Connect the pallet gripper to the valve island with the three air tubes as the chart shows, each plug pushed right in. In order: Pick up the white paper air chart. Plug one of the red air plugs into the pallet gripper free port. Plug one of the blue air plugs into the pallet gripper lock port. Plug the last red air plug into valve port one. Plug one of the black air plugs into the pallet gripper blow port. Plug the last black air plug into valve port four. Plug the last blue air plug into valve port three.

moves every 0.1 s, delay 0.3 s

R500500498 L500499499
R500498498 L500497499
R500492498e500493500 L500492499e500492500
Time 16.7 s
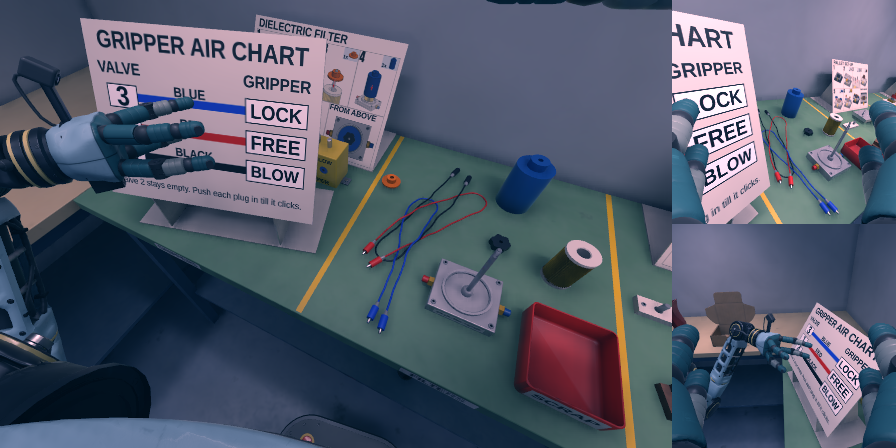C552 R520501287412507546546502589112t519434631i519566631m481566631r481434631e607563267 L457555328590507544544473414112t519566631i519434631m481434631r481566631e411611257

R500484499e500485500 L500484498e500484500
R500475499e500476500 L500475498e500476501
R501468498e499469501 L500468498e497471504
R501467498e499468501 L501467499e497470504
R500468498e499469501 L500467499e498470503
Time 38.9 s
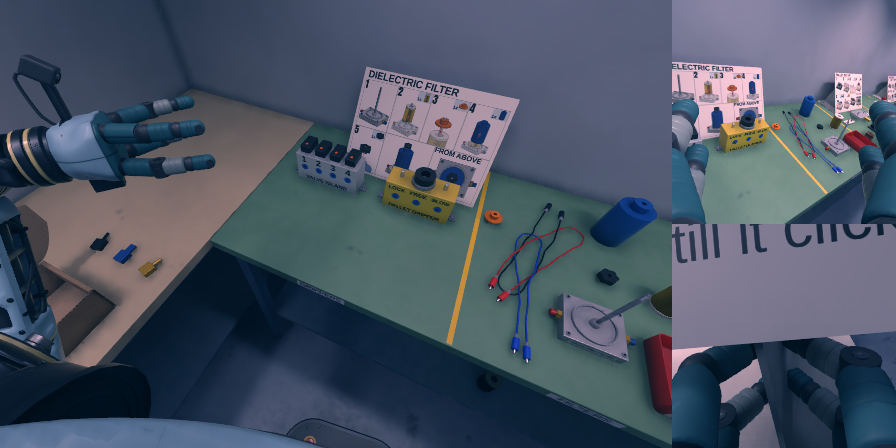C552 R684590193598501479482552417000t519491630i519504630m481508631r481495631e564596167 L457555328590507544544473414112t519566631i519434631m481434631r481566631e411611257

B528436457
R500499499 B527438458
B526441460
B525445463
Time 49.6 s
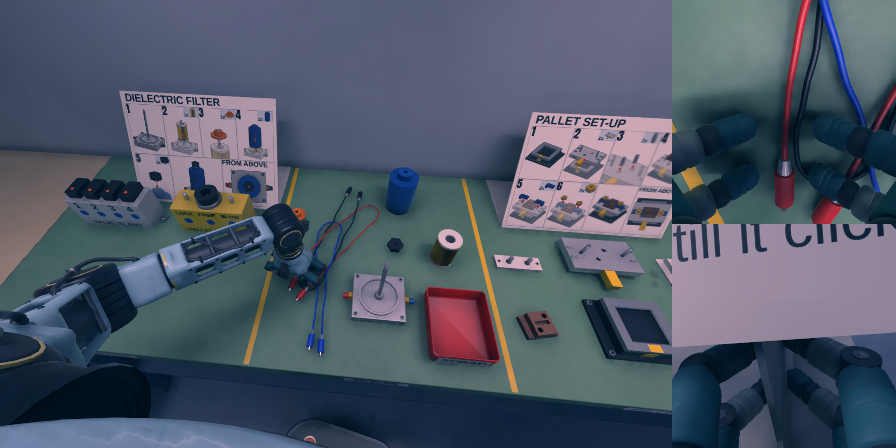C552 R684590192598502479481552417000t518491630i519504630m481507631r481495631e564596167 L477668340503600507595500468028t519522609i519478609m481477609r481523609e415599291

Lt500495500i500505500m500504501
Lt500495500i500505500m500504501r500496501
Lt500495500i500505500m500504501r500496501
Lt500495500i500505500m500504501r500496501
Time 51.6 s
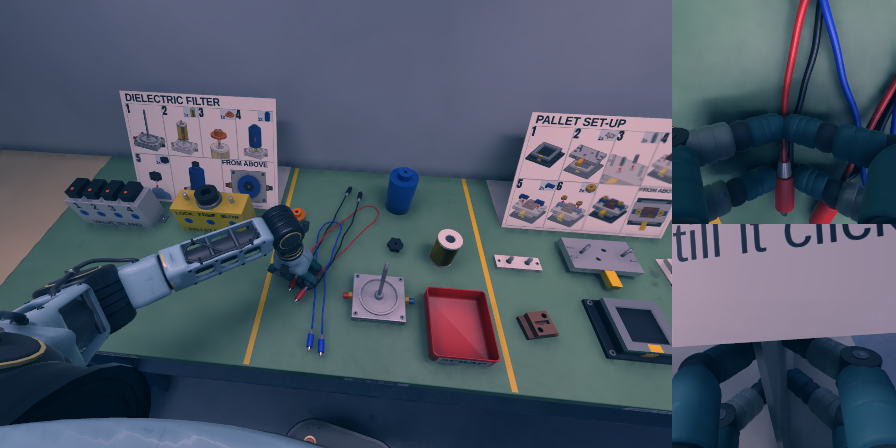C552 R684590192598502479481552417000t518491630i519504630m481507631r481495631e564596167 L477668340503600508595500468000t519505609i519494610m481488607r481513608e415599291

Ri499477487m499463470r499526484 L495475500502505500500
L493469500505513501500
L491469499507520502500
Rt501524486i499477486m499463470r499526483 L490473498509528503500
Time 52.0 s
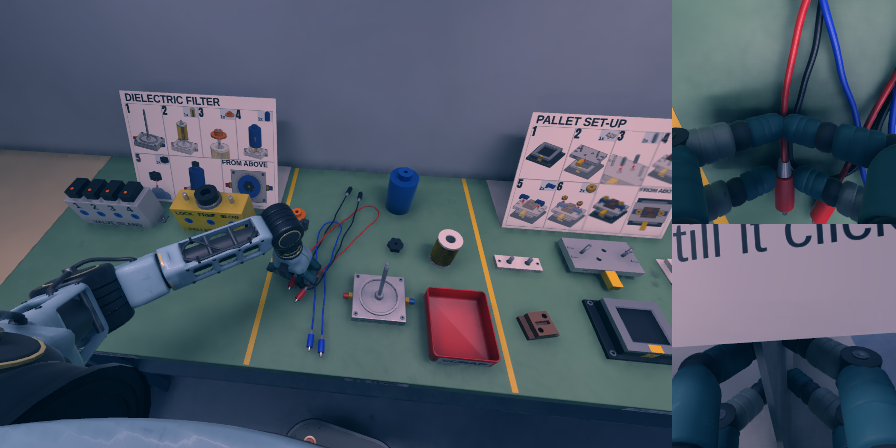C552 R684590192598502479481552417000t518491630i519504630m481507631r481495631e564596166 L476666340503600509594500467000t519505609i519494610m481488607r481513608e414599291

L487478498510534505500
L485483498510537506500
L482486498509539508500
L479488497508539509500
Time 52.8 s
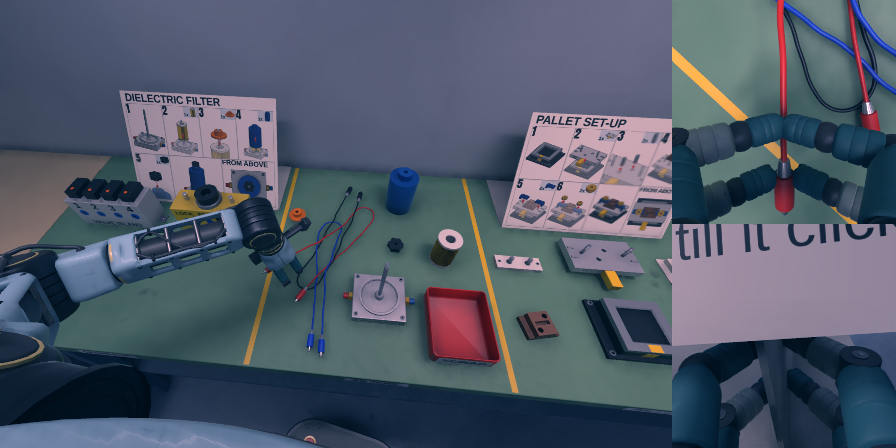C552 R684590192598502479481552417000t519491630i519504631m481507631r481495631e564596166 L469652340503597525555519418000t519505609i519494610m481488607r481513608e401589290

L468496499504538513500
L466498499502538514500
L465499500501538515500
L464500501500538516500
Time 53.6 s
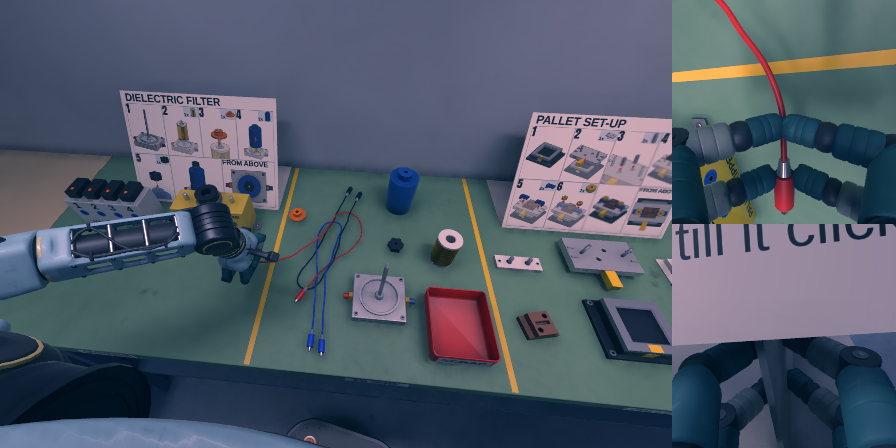C552 R684590192598502479481552417000t519491630i519504631m481507631r481495631e564596166 L449650340500595531469529410000t519505609i519494610m481488607r481513608e389574284

L464504505491536516500
L465504506489536516500
L466504507488536516500
L468504508485535515500
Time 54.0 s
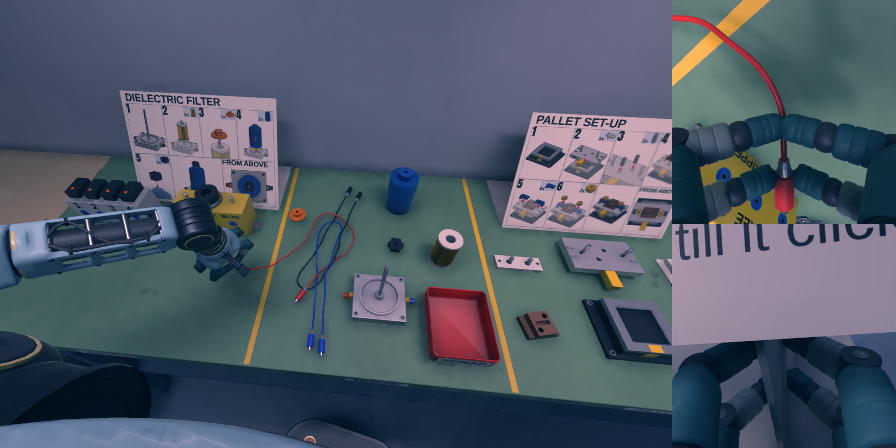C552 R684590192598502479481552417000t519491630i519504631m481507631r481495631e564596166 L438650341494596527431516429000t519505609i519494610m481488607r481513608e386568282

L470504509483534515500
L472504510481533514500
L474505511479532514500e514511518
L477506514479527512500
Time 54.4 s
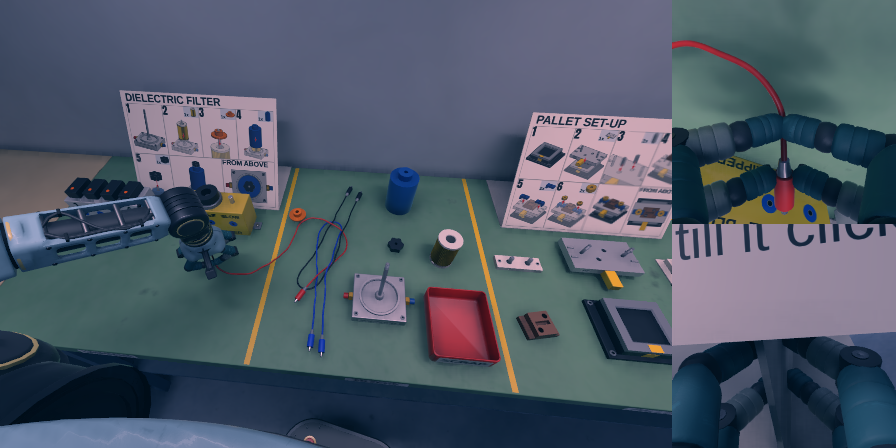C552 R684590192598502479481552417000t519491630i519504631m481507631r481495631e564596166 L427652343486598517408494460000t519505609i519494610m481488607r481513608e386567282

L479508518480522510500
L483510521485515508500
L487511521491509505500
L492510517
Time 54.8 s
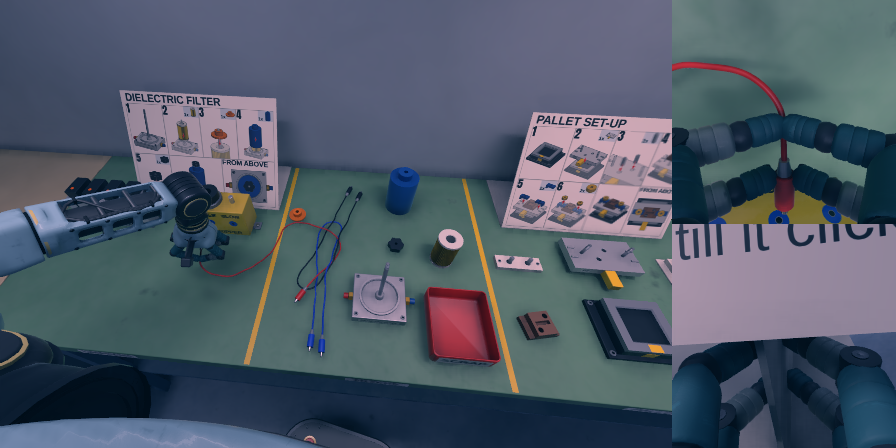C552 R684590192598502479481552417000t519491630i519504631m481507631r481495631e564596166 L419654346476597502403476495000t519505609i519494610m481488607r481513608e390570287

L496508512
L498505507
hold
hold
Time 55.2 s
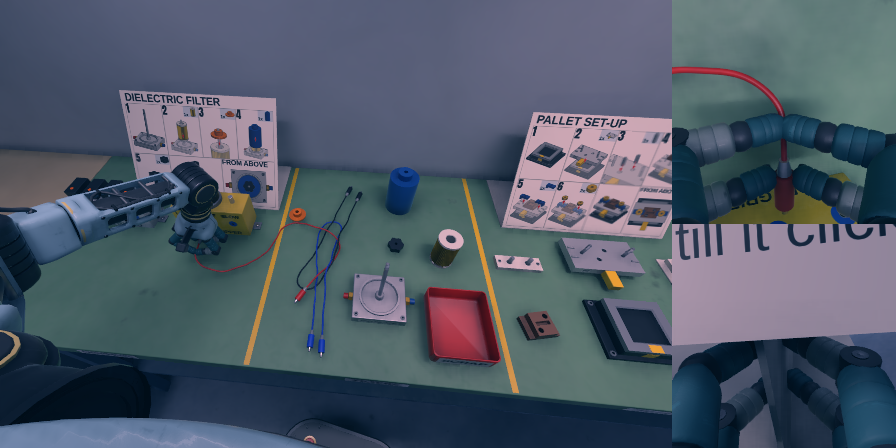C552 R684590192598502479481552417000t519491630i519504631m481507631r481495631e564596166 L415657352470595494405471508000t519505609i519494610m481488607r481513608e396575293

hold
hold
Lt500493495i500511492m500507496r500492495
L501499501499501500500t500492494i500512490m500508495r500491494
L502498503
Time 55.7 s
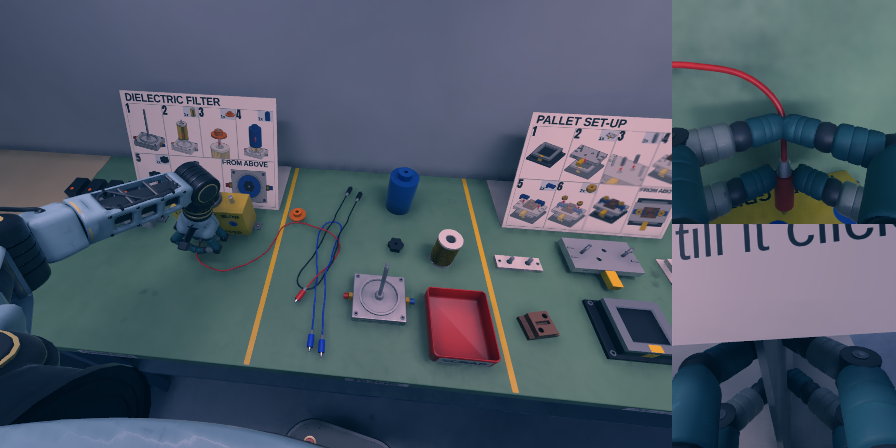C552 R684590192598502479481552417000t519491630i519504631m481507631r481495631e564596166 L415658354470595494405471509000t519505609i519494610m481488607r481513608e398576294

L503498505498500500500
L504498506498500501500r500491494
L503499506
L502499506
L501499505
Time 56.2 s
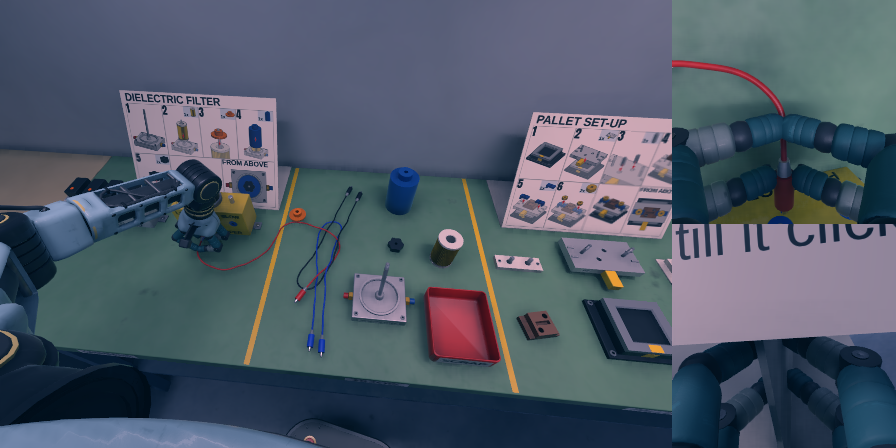C552 R684590192598502479481552417000t519491630i519504631m481507631r481495631e564596166 L415657355470595493405470509000t519505609i519494610m481488607r481512608e399577295

L500499506
L500499506
L500500506
hold
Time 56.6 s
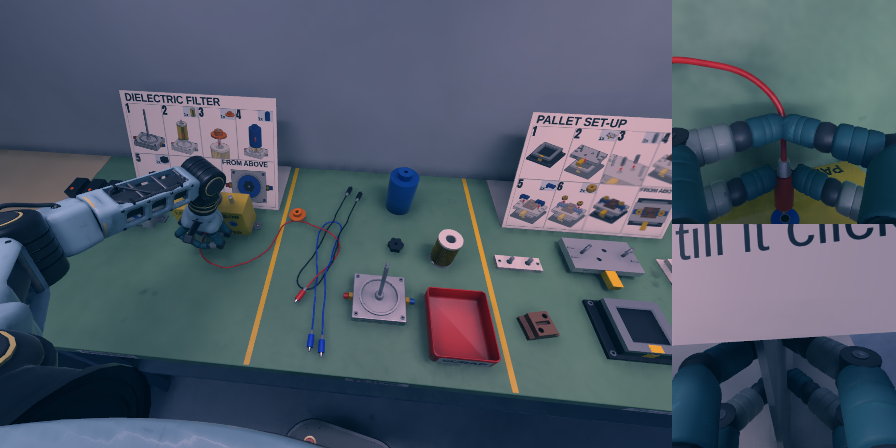C552 R684590192598502479481552417000t519491630i519504631m481507631r481495631e564596166 L416657357469595492405470510000t519505609i519494610m481488607r481512608e401578297

hold
hold
hold
L499500501t500490492i500515487m500512492r500488491
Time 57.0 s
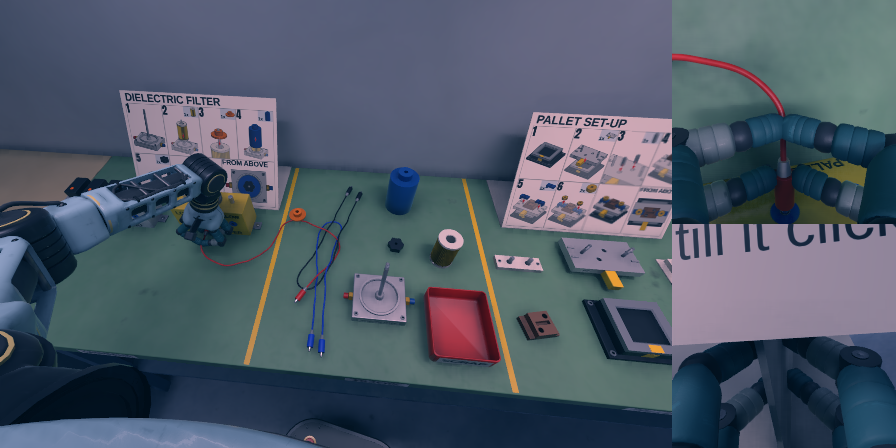C552 R684590192598502479481552417000t519491630i519504631m481507631r481495631e564596166 L416657359469595492405470510000t519505609i519494610m481488607r481512608e403578298

L499500502499500499500t500489491i500516486m500512491r500487490
L500499504m500512491
L500499506
L500499507
L500500508
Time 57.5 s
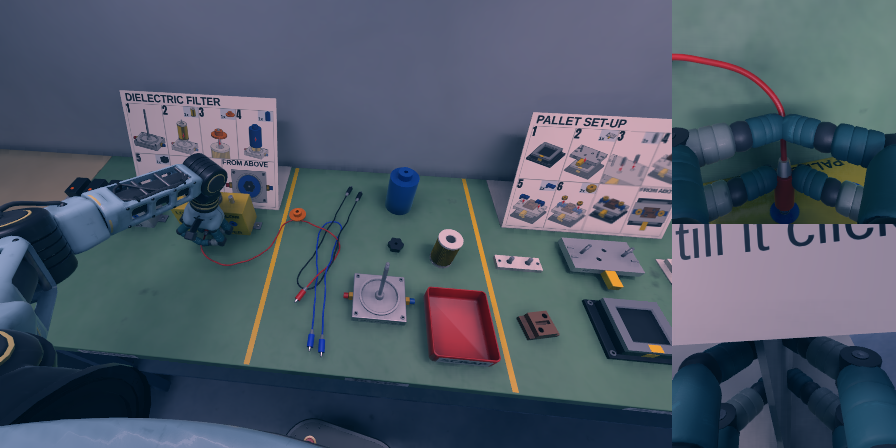C552 R684590192598502479481552417000t519491630i519504631m481507631r481495631e564596166 L416657359469595492405470510000t519505609i519494610m481489607r481512608e403578299

L501500509
L501500511
L500500512
L500500512
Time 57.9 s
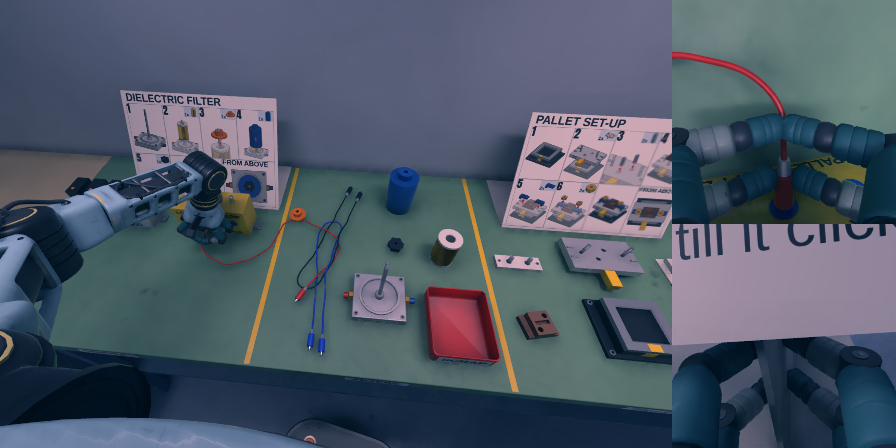C552 R684590193598502479481552417000t519491630i519504631m481507631r481495631e564596167 L416657360470595491405471510000t519504609i519494610m481489607r481512608e404579300

hold
L500501501
L500501501
hold
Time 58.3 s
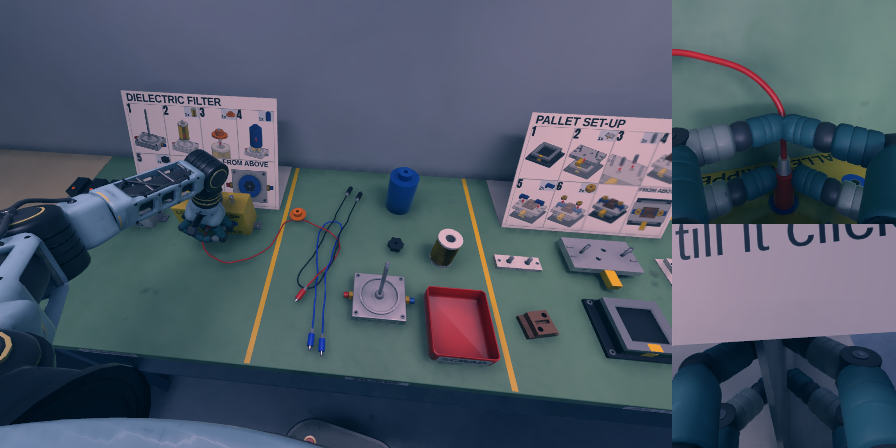C552 R684590193598502479481552417000t519491630i519504631m481507631r481495631e564596167 L416657362470595491405471510000t519504609i519494610m481489607r481512608e406579301

hold
hold
hold
L500499501
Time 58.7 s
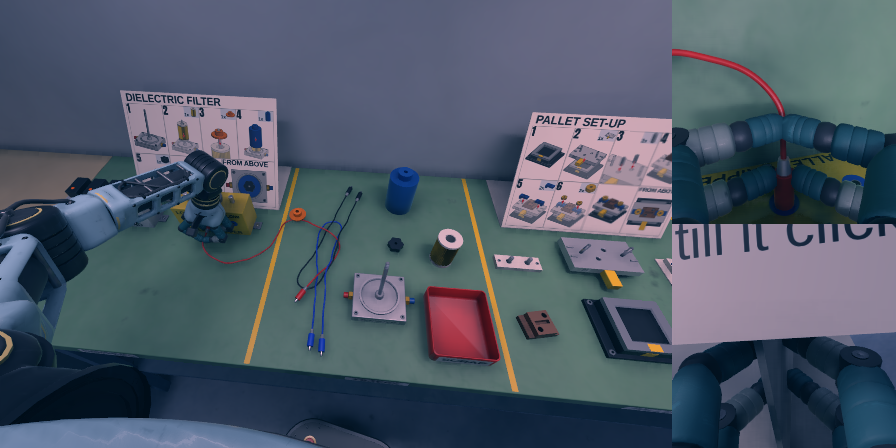C552 R684590193598502479481552417000t519491630i519504631m481507631r481495631e564596167 L416657361470595492405470510000t519504609i519494610m481489607r481512608e405579300

L500499499
hold
hold
hold
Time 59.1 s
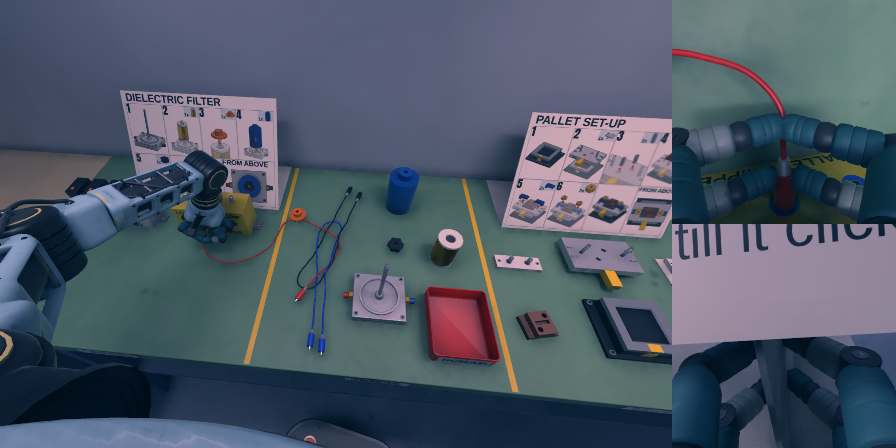C552 R684590193598502479481552417000t519491630i519504631m481507631r481495631e564596167 L416657361470595492405471510000t519504609i519494610m481489607r481512608e405579300

hold
L500499498
hold
L500499497
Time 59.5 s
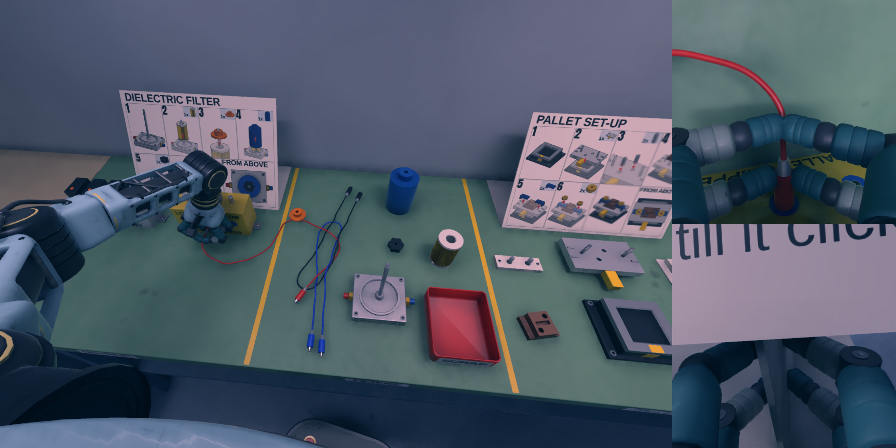C552 R684590192598502479482552417000t519491630i519504631m481507631r481495631e564596166 L416657361470595491405471510000t519504609i519494610m481489607r481512608e404579299

L500499496
hold
hold
hold
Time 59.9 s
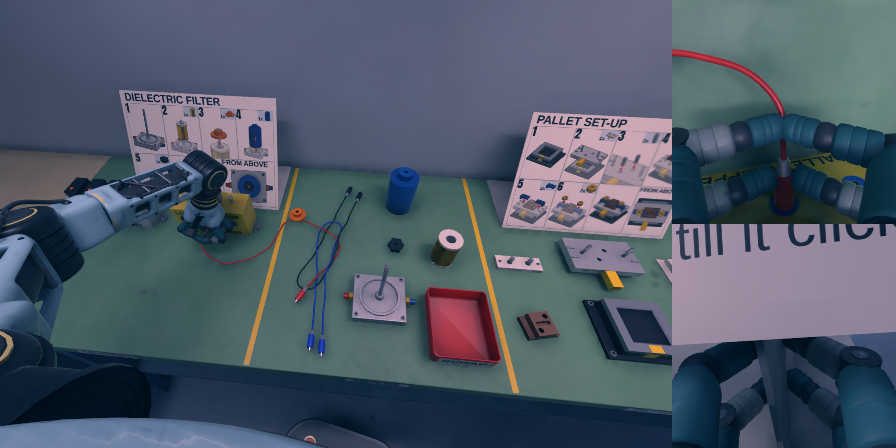C552 R684589192598502479481552417000t519491630i519504631m481507631r481495631e564596166 L416657360470595491405471510000t519504609i519494610m481489607r481512608e404579299

L500499498
hold
hold
Rt500523486m500463469r500526484
hold
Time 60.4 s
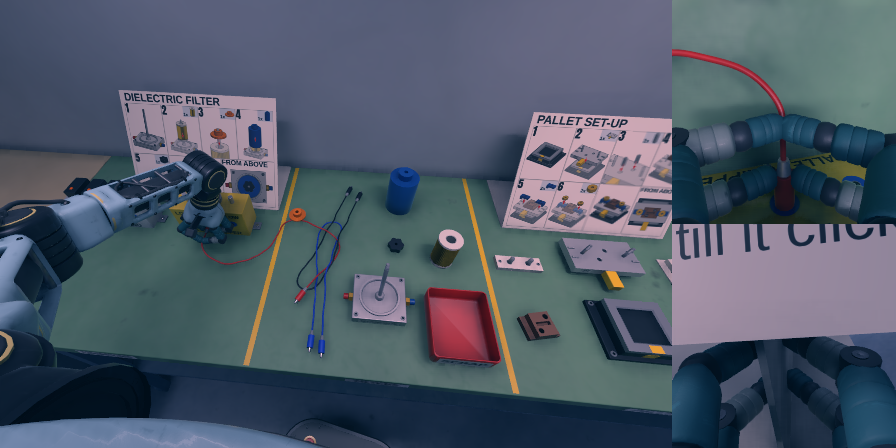C552 R684589192598502479481552417000t519491630i519504631m481507631r481495631e564596166 L416657360470595491405471510000t519504609i519494610m481489607r481512608e404578299

L499499497t500494493i500511489m500509493r500491492
L499500496t500504498i500499496m500501499r500499498
Lt500511499i500488499m500493501r500507501
Lt500514501i500486500m500491502r500508501
Lm500491502r500508502
Lt500506501i500494501m500496501r500504501
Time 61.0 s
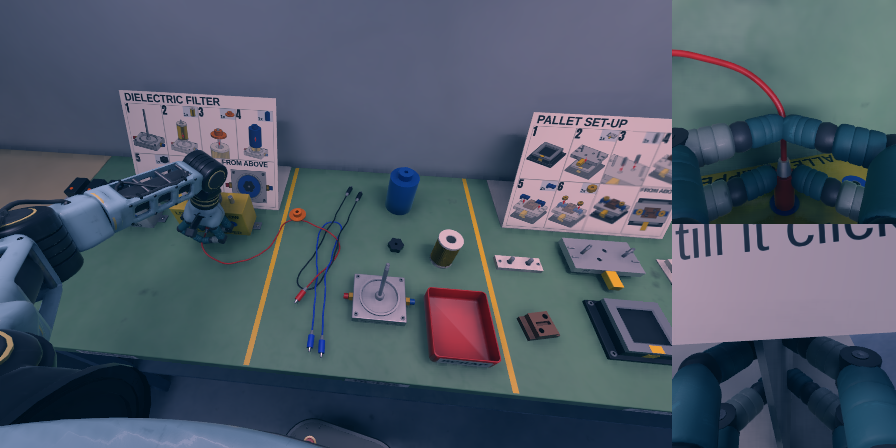C552 R684590192598502479481552417000t519491630i519504631m481507631r481495631e564596166 L416657360470595491405471510000t519506608i519494609m481488607r481513608e404578299

Lr500501500
hold
hold
L499499499
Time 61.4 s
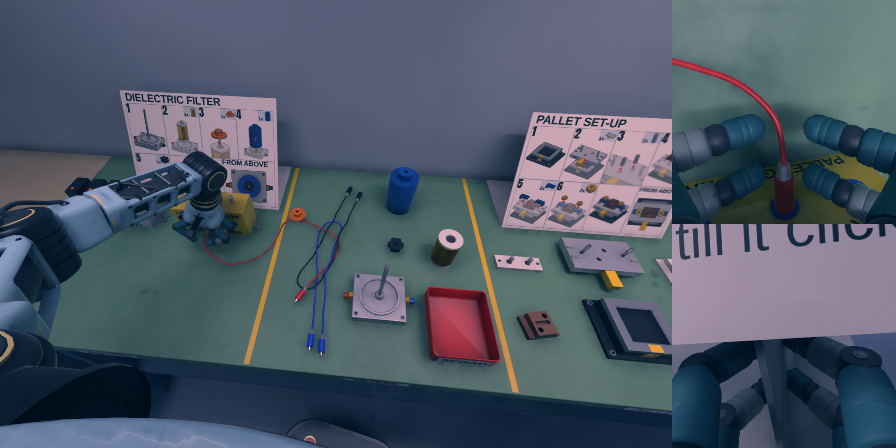C552 R684590192598502479481552417000t519491630i519504631m481507631r481495631e564596166 L416657360470595491405471510021t519519609i519481609m481480609r481520609e404579299

L500495498
L502489498
L506482497503498498500
L510477496506495497500
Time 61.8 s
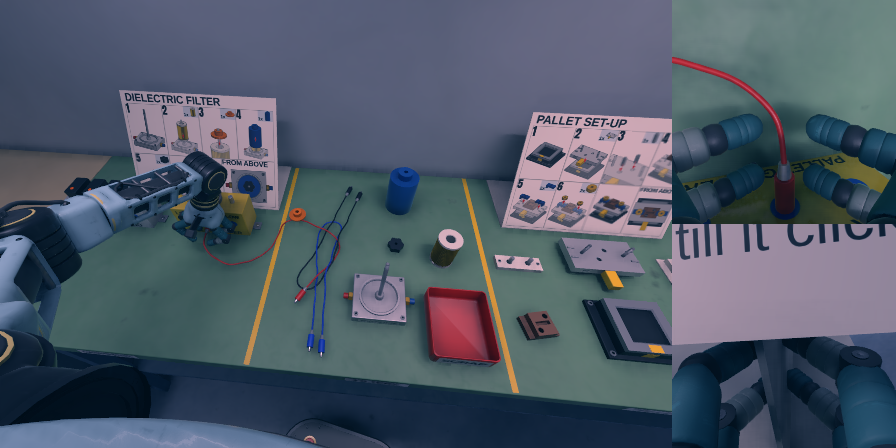C552 R684590192598502479481552417000t519491630i519504631m481507631r481495631e564596166 L416657360470595491405471510024t519520609i519480609m481480609r481520609e404579299

L514477494512489494500
L516481493517483492500
L519486492520477490500
L521490491521473488500
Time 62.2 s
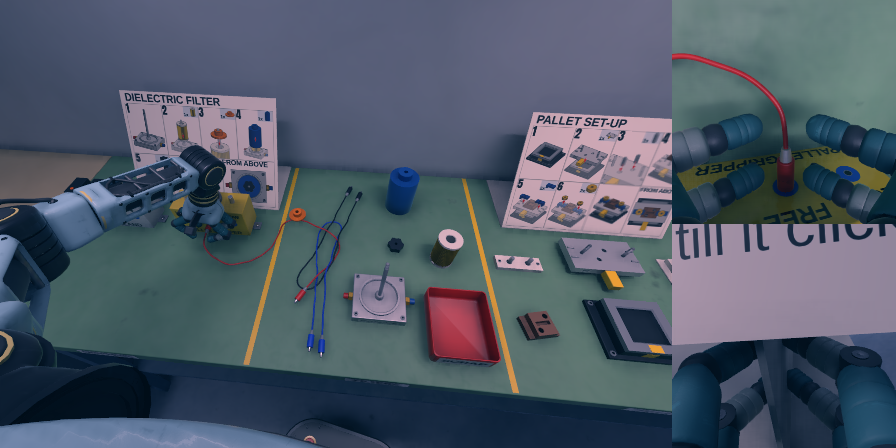C552 R684590192598502479481552417000t519491630i519504631m481507631r481495631e564596166 L419652359472596494404472506024t519520609i519480609m481480609r481520609e401577298

L524492489520470487500
L526493488519468486500t500504500i500496500m500497500r500503500
L529493486517466485500t500505501i500495501m500495501r500505501
L531493485514466484500t500503500i500497500m500497500r500503500
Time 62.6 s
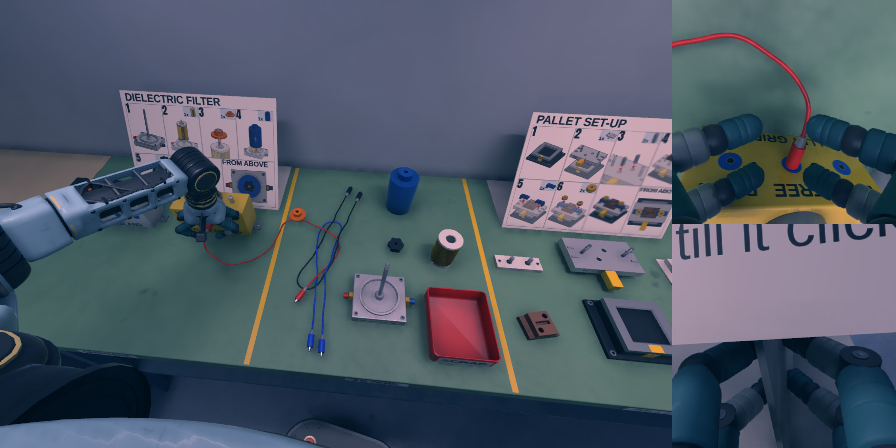C552 R684590192598502479481552417000t519491630i519504631m481507631r481495631e564596166 L425647357481598509404483478024t519520609i519480609m481480609r481520609e395573292

L534493483512465483500t500503501i500497501m500497501r500503501
L535493482510465483500r500502501
L537494480508465483500
L537494479506465483500
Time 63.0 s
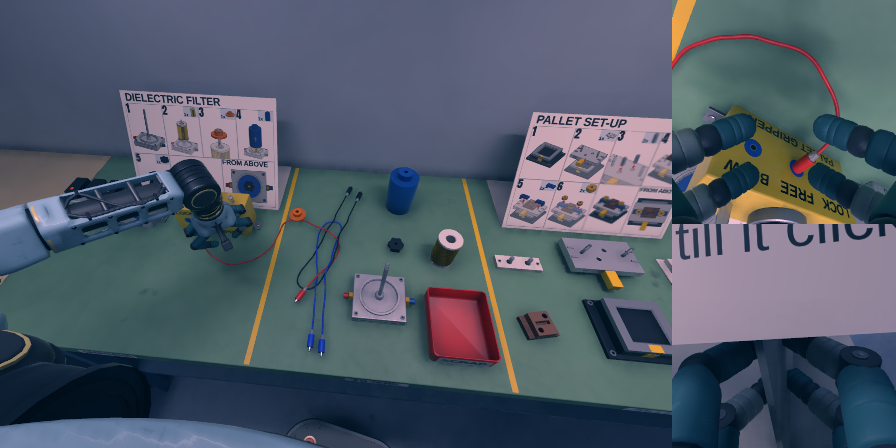C552 R684590192598502479481552417000t519491630i519504631m481507631r481495631e564596166 L433645354489597522415502447032t519524610i519476610m481476610r481524609e390571288

L538495478504464483500
L539495477502464483500
L539495476500463483500
L538496475497464484500e510514506
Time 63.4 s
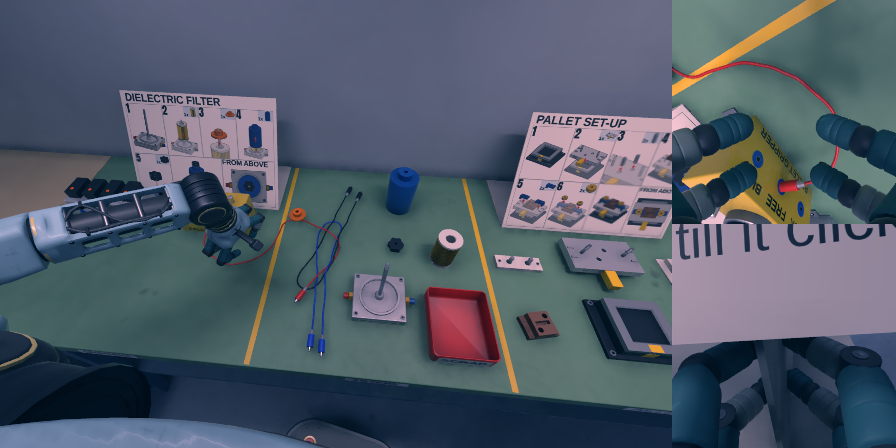C552 R684590192598502479481552417000t519491630i519504631m481507631r481495631e564596166 L447643348497596529448524418035t519526610i519475610m481475610r481525610e389572286

L538497474495463485500e514517508
L537498474492463487500
L536499473490463489500
L535500473489463490500
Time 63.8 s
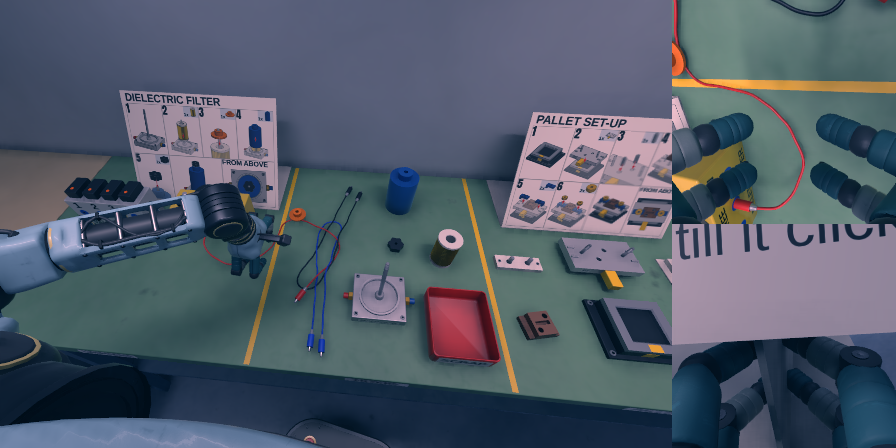C552 R684590192598502479481552417000t519491630i519504631m481507631r481495631e564596166 L458642341502595530483530406035t519526610i519475610m481475610r481525610e392576287

L534501473490463491500
L532503472490462493500
L530504472491462494500
L528505471491461495500
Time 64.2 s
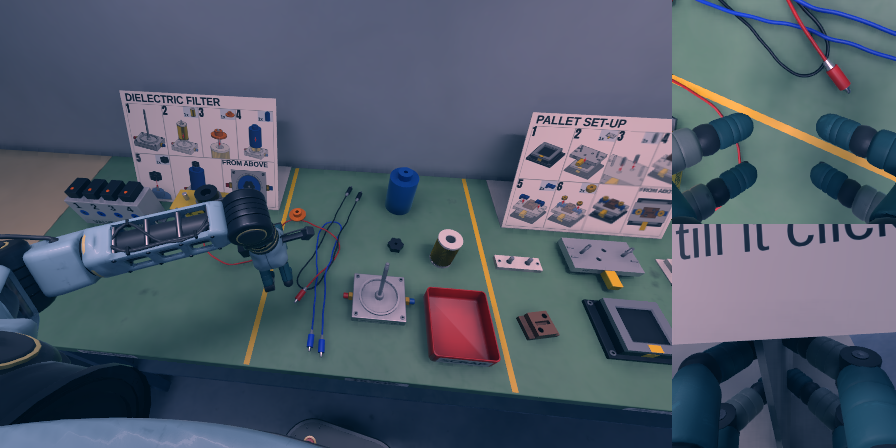C552 R684590192598502479481552417000t519491630i519504631m481507631r481495631e564596166 L471642332505598521531518407035t519526610i519475610m481475610r481525610e397583290

L526505472493461496500
L524506472494461497500e525524498
L521507472495461498500e523523495
L518508472496460498500e521522492
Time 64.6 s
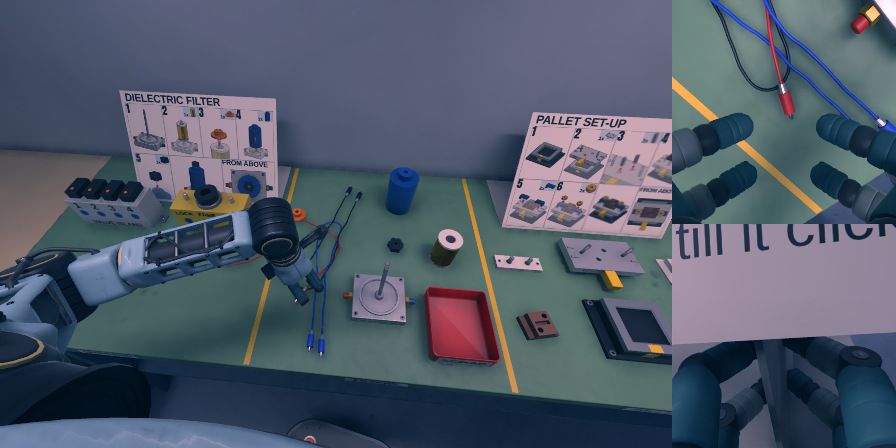C552 R684590192598502479481552417000t519491630i519504631m481507630r481495631e564596166 L481643323504599513567507426035t519526610i519475610m481475610r481525610e405592291

L515509472497461498500
L512510472498462498500
L510511472499467499500
L507512472500474499500
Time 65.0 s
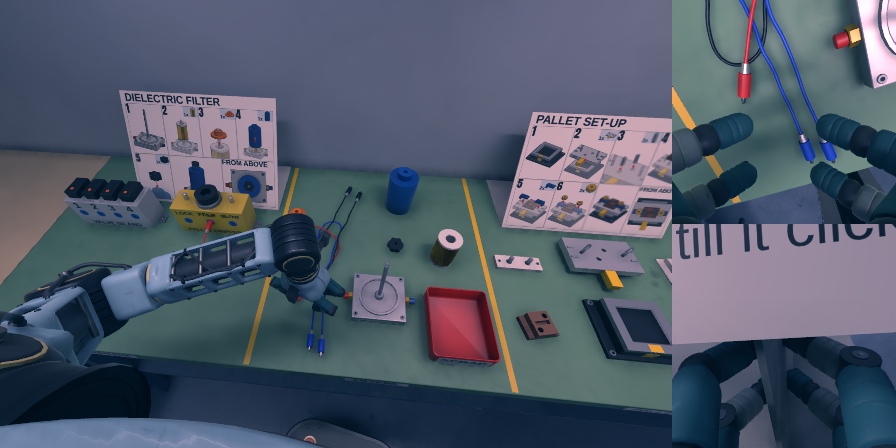C552 R684590192598502479481552417000t519491630i519504631m481507630r481495631e564596166 L488645314502600509592502461035t519526610i519475610m481475610r481525610e413599290

L505511476500483499500
L503510481500490499500
L501507488
hold
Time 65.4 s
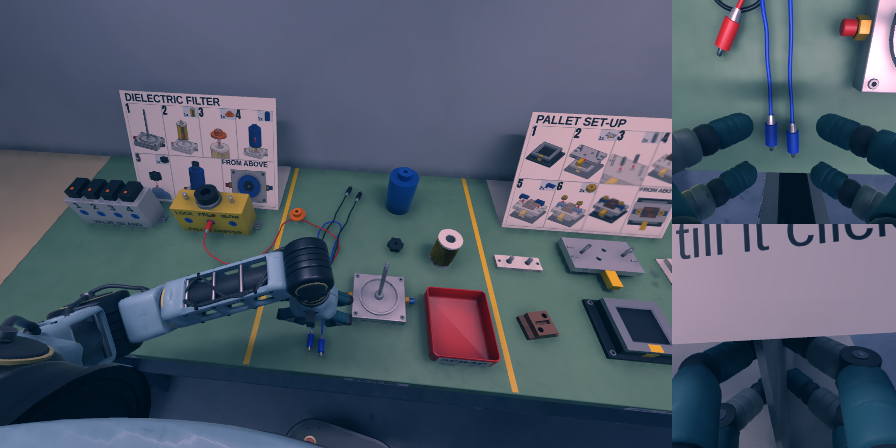C552 R684590192598502479481552417000t519491630i519504631m481507630r481495631e564596166 L491649306500600508600500495035t519526610i519475610m481475610r481525610e417606285

hold
hold
hold
L500508501500502500500t500496499i500503499m500503499r500497499
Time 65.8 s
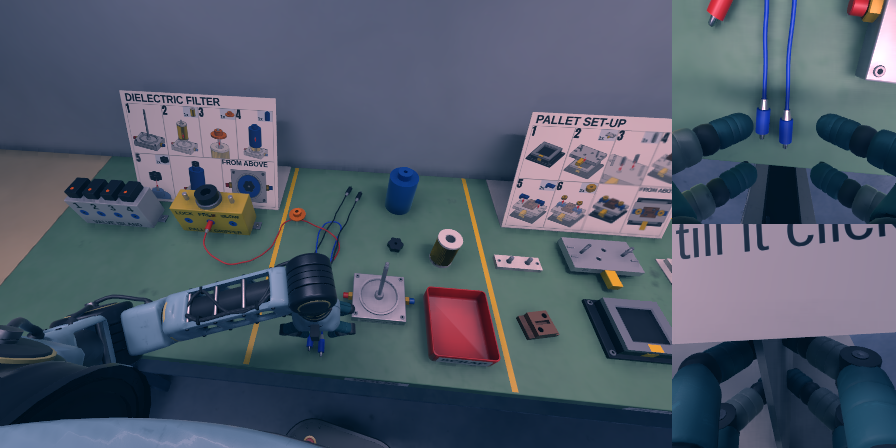C552 R684590192598502479481552417000t519491630i519504631m481507630r481495631e564596167 L492651302500600508600499501035t519526610i519475610m481475610r481525610e418608282

L502517502500503501500
L504528503500504501500m500503499r500497499
L505535503500505500500t500495499i500505499m500505499r500495499
L503535502t500498498i500504498m500503498r500497498e505508487
L500531501t500497500i500504500m500503500r500497500e505510482
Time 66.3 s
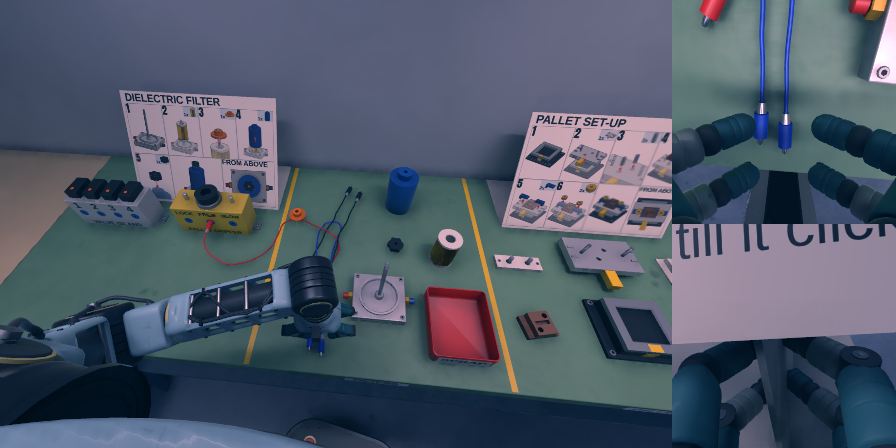C552 R684590192598502479481552417000t519491630i519504631m481507630r481495631e564596167 L493654302500600508600500499030t519523610i519477610m481477610r481523610e418608281

L498524499t500498500i500503499m500503499r500497499e504510481
L497517499t500501501i500500501m500500501r500500501e502508484
L496511499t500498499i500503499m500503499r500497499e501506487
L496508500t500500501i500500501m500499501r500500501e501505489
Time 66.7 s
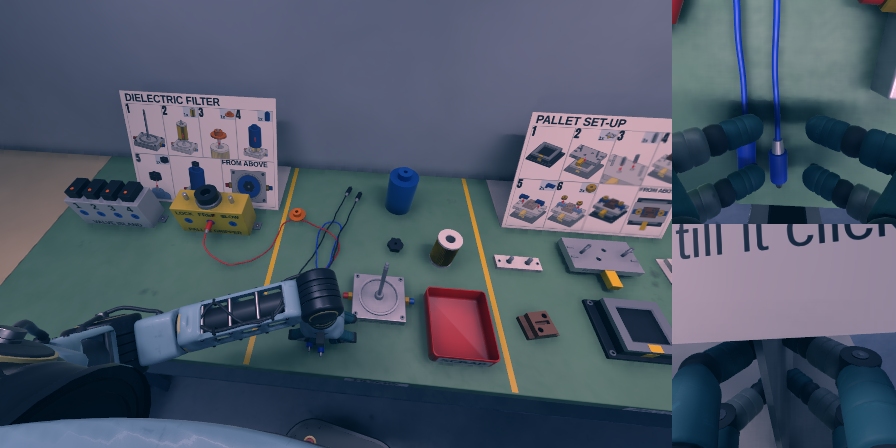C552 R684590192598502479481552417000t519491630i519504631m481507630r481495631e564596166 L494665303500600507600500496022t519519609i519481609m481480609r481520609e420610278

Lt500499500m500498503e500503491
Li500499500m500497503
Lm500497503
Lm500497503
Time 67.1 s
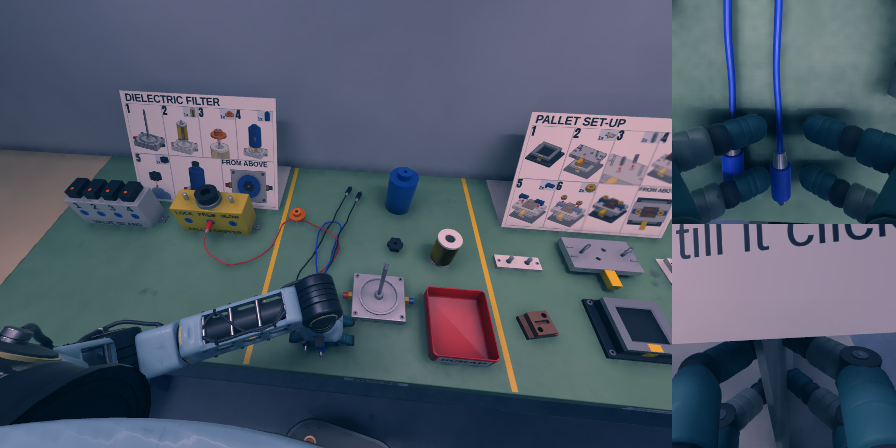C552 R684590193598502479481552417000t519491630i519504631m481507630r481495631e563596167 L493668303500600507600500496020t519518609i519482609m481484607r481518609e421613274

Lm500496504
Lt500495500i500505500m500503502r500495500
hold
Lt500495500m500503502r500495500
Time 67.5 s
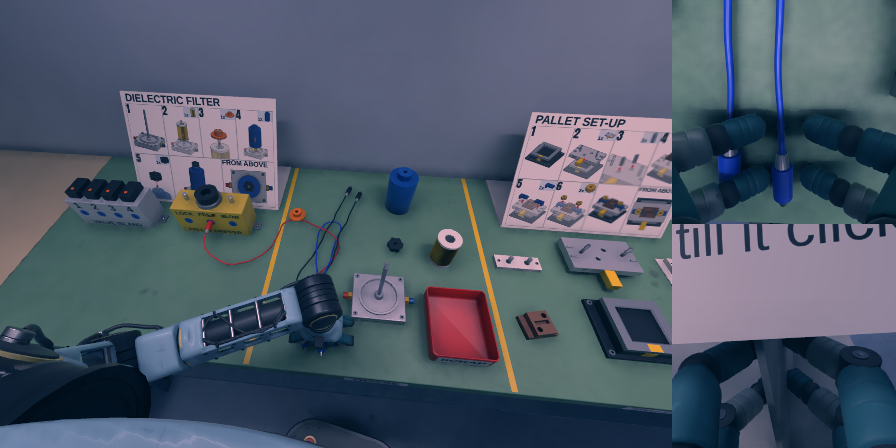C552 R684590193598502479481552417000t519491630i519504631m481507630r481495631e563596167 L493668303500600508600500496020t519518609i519482609m481483607r481518609e421613273

Lt500495500i500505500m500503502r500495500
Ri500476485m500464470r500527483 Lt500495500i500505500m500498502r500500501
Lt500495500i500505500r500501500
Lt500495500i500505500
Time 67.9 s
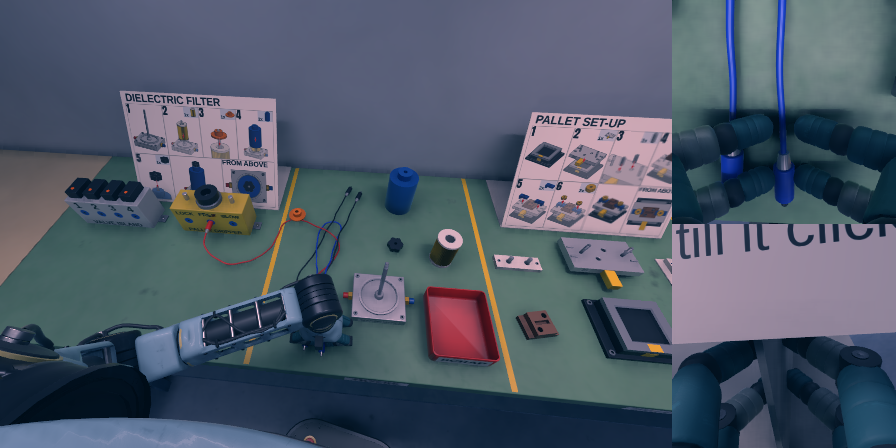C552 R684590193598502479481552417000t519491630i519504631m481507630r481495631e564596167 L493668303500600508600501496010t519513609i519486609m481487607r481514609e421613273

Lt500495500i500505500
Lt500499500i500503500r500499500
Lt500499499i500502499m500502501r500496499
Lt500497497i500505496m500505499r500493497
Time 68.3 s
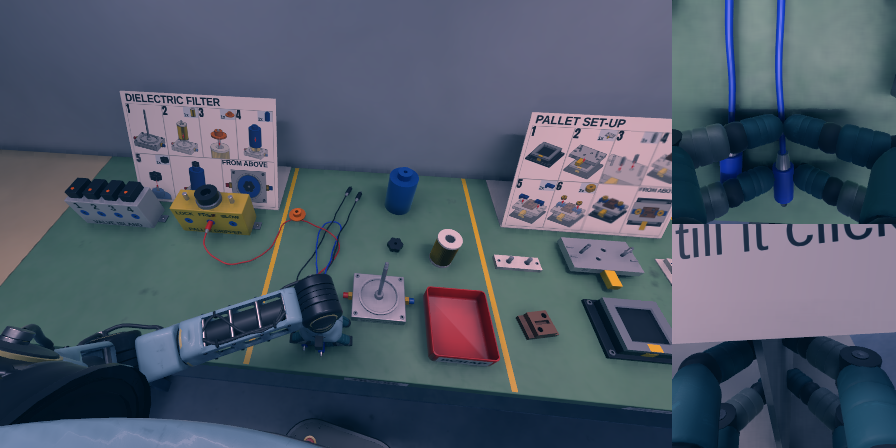C552 R684590193598502479481552417000t519491630i519504631m481507630r481495631e563596167 L493668303500600508600501496000t519507609i519491609m481486607r481514609e421613273

Lt500495496i500508494m500507498r500491495
Lm500506497
Lm500506498
Lr500492495
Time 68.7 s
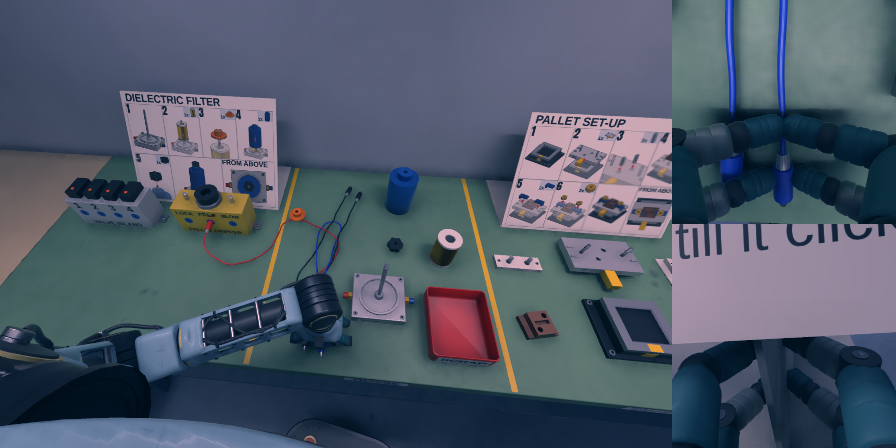C552 R684590193598502479481552417000t519491630i519504631m481507630r481495631e563596167 L493668303500600508600501496000t519505609i519493609m481488606r481512609e421613273

hold
hold
L500502500
L502502500
L504502500
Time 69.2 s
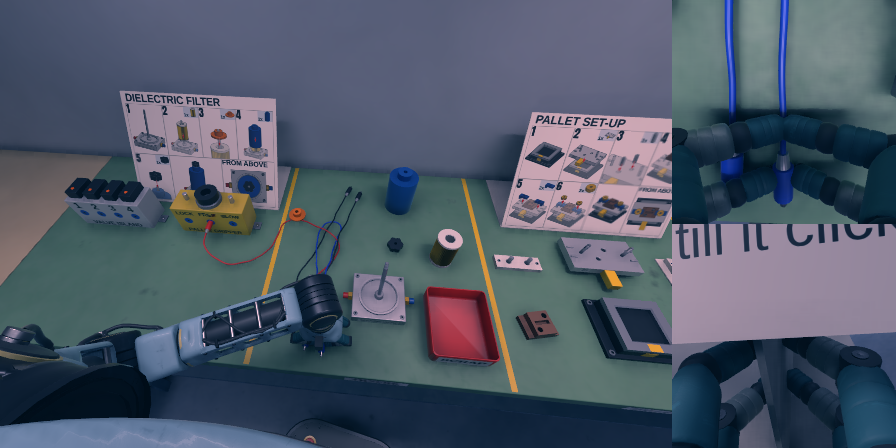C552 R684590193598502479481552417000t519491630i519504631m481507630r481495631e563596167 L493668303500600508600501496000t519505608i519494608m481488606r481512609e421613273

L505502500
Lt500500498i500502497m500503499r500496497
Lt500507500i500494499m500498501r500502499
Lt500510501i500489501m500495503r500506501
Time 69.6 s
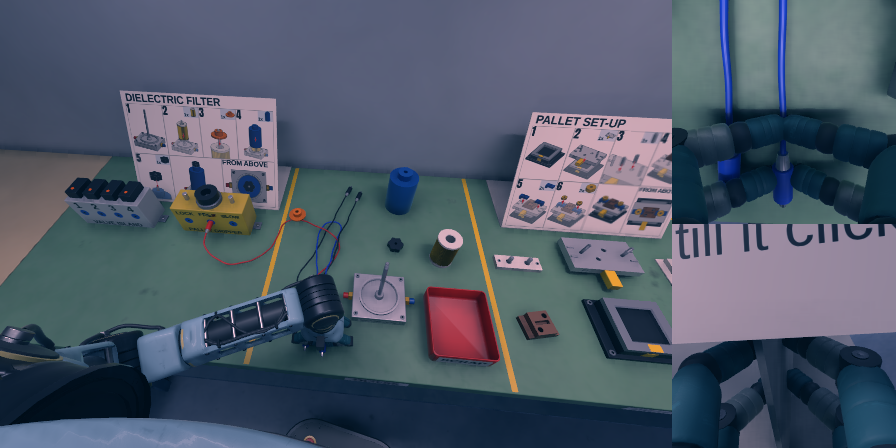C552 R684590193598502479481552417000t519491630i519504631m481507630r481495631e564596167 L494668303500600508600500496000t519505608i519494608m481488607r481511608e422613273

Lt500510502i500489502m500494503r500506501
Lm500495502r500506501
Lt500504500i500496500m500495502r500506502
Lr500505502
